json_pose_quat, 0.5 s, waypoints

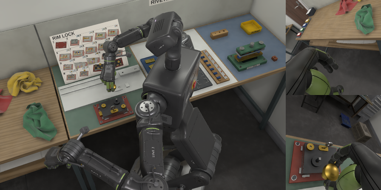R 382 -80 943, 0 1 -100, -25 97 1, 33, tips 15 23 124, 24 71 125, 6 70 125, -10 42 56, -22 41 51. L 300 484 1101, 0 -1 -100, -100 0 0, 36, tips 15 -21 125, 24 -72 126, 6 -72 126, -10 -40 66, -22 -39 60. Base. Camera -233 861 2169, 27 -59 -76, -92 -39 -2
{"right": {"position": [0.382, -0.080, 0.943], "rotation": [0.001, -0.126, 0.992, 0.005], "gripper": 0.033, "thumb": [0.015, 0.023, 0.124], "index": [0.024, 0.071, 0.125], "middle": [0.006, 0.070, 0.125], "ring": [-0.010, 0.042, 0.056], "little": [-0.022, 0.041, 0.051]}, "left": {"position": [0.300, 0.484, 1.101], "rotation": [0.002, 0.707, -0.708, 0.004], "gripper": 0.036, "thumb": [0.015, -0.021, 0.125], "index": [0.024, -0.072, 0.126], "middle": [0.006, -0.072, 0.126], "ring": [-0.010, -0.040, 0.066], "little": [-0.022, -0.039, 0.060]}, "base": [0.000, 0.000, 0.000]}

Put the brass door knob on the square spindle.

{"right": {"position": [0.344, -0.044, 0.928], "rotation": [0.000, -0.126, 0.992, 0.007], "gripper": 0.018, "thumb": [0.018, 0.058, 0.111], "index": [0.022, 0.053, 0.120], "middle": [0.005, 0.053, 0.119]}, "left": {"position": [0.300, 0.485, 1.101], "rotation": [0.001, 0.707, -0.708, 0.004], "ring": [-0.010, -0.040, 0.065], "little": [-0.021, -0.039, 0.059]}}
